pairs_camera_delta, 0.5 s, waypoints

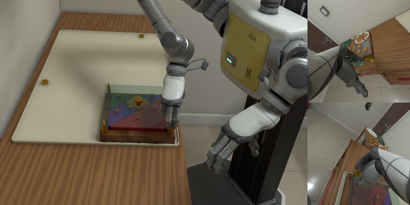R 64 57 1181, -6 82 56, -23 54 -81, 25, tips 15 30 134, 26 71 135, 7 70 135, -11 44 71. L 185 126 852, -6 82 57, 90 -20 39, 104, tips 9 10 133, 25 -112 135, 6 -113 135, -11 -113 131. Base. Camera 810, 6 -82 -57

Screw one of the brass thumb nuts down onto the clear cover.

R: position x=+0 y=+0 z=+0 rotation rx=-0.3 ry=+4.2 rz=+2.7 grip=-22 thumb thumb_x=+4 thumb_y=+31 thumb_z=-11 index index_x=-2 index_y=-16 index_z=-5 middle middle_x=-1 middle_y=-17 middle_z=-7 ring ring_x=+0 ring_y=+0 ring_z=-3 | L: position x=+0 y=-1 z=+1 rotation rx=+0.0 ry=+0.1 rz=-0.3 | base forward=+0 left=+0 turn_left=+0.0
